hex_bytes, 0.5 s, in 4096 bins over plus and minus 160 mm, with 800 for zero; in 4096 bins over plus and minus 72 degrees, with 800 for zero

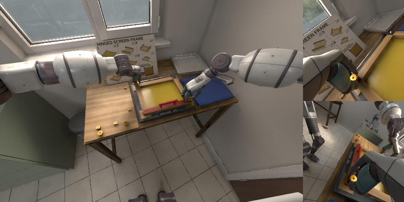R 243 560 437, 0 100 0, -98 0 -20, 18, tips 22 38 153, 34 77 154, 9 78 154. L -103 559 574, 1 100 0, -14 0 -99, 17, tips 22 -38 153, 34 -74 155, 9 -76 154. Base. Head -8 54. Camera 641, 0 80 59, 100 0 0

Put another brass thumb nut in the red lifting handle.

7FF80380A7FE80296BF888067DE81480080080080480F8088087F8810800800800FBB7FC7BC7E87FF82C7F07FA8227E8800800800800800
